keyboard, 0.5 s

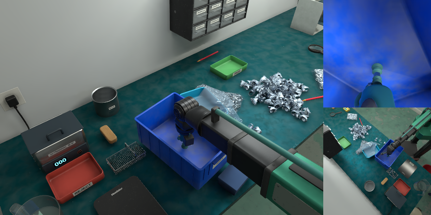R 59 754 597, 0 100 0, 94 0 33, 0. Camera 798, -2 68 73, 100 4 0

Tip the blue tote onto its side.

> a3 r66 w16 e4
